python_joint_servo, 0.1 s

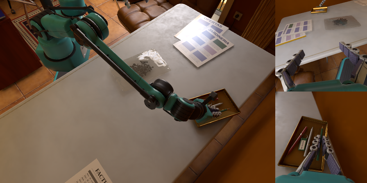R joints 35 68 113 46 64 113, 816 -524 797, 73 28 -63, 36 -93 1, 6. L joints 22 13 153 58 81 100, 453 117 873, 46 -71 -53, -81 -58 7, 116. Torso joints 9. Camera 489 -873 1529, -2 52 -86, 100 4 0
right.servo_j([0.608, 1.187, 1.973, 0.800, 1.115, 1.965])
right.gripper.move(0.006)
left.servo_j([0.382, 0.223, 2.671, 1.008, 1.409, 1.753])
left.gripper.move(0.116)
torso.move(0.009)

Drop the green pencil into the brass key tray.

right.servo_j([0.599, 1.196, 1.982, 0.798, 1.109, 1.971])
right.gripper.move(0.000)
